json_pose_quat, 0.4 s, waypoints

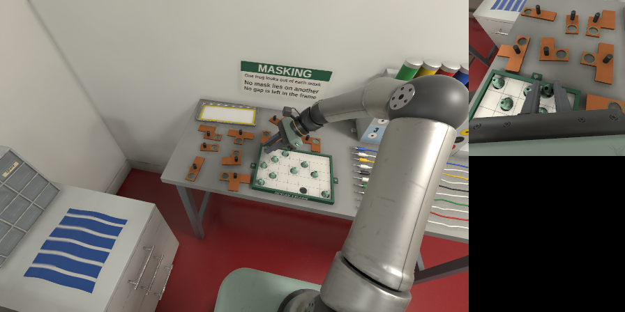R 551 163 72, -23 68 -69, 94 33 1, 20. Camera 6 166 704, 60 13 -79, 22 -98 0
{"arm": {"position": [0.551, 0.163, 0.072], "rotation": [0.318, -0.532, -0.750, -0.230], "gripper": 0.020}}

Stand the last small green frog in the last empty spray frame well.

{"arm": {"position": [0.488, 0.082, 0.071], "rotation": [0.343, -0.432, -0.814, -0.184], "gripper": 0.016}}
